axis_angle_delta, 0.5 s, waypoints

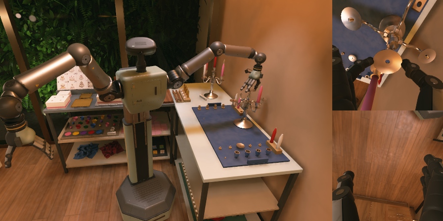R 438 -629 361, 0 0 -100, 0 100 0, 126, tips 0 -75 145, 23 74 147, 0 74 147, -23 74 147. L 279 806 346, 0 -4 -100, -3 100 -4, 51, tips 0 35 145, 23 -93 137, 0 -33 146, -23 -93 137. Base. Camera 1221 -413 914, -78 40 -48, 45 89 1

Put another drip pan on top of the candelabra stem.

right position: 0.1 -0.1 -0.1
left position: 0.4 1.0 0.0; rotation: 0.65 0.01 0.76 0.7; gripper: 3.6; thumb: 0.0 -0.4 -0.1; index: 0.0 -0.4 -0.4; middle: 0.0 0.6 -0.1; ring: 0.0 -0.3 -0.3
base: 0.0 0.0 0.0
